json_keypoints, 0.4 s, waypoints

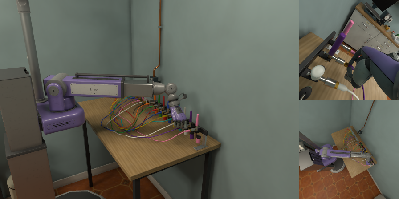R 584 -416 100, 5 12 -99, -14 -98 -12, 0, tips 16 38 104, 19 56 103, 7 33 70, -8 29 65, -17 31 57. Base. Camera -190 -1332 742, 49 79 -36, 85 -53 0
{"arm": {"points": [578.2, -430.4, 218.8, 585.8, -406.5, 101.0, 583.0, -426.1, 98.6], "thumb": [15.7, 37.6, 104.4], "index": [19.2, 56.5, 102.7], "middle": [7.0, 32.6, 70.2], "ring": [-8.1, 29.0, 64.6], "little": [-17.1, 30.8, 57.0]}, "base": [0.0, 0.0, 0.000]}

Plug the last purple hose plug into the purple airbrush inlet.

{"arm": {"points": [596.6, -427.6, 218.8, 604.0, -403.7, 101.0, 601.2, -423.3, 98.6], "thumb": [22.0, 63.6, 83.2], "index": [25.3, 34.5, 83.5], "middle": [6.9, 32.7, 70.2], "ring": [-8.6, 29.3, 63.2], "little": [-15.6, 30.0, 58.7]}, "base": [-0.1, 0.0, 0.000]}
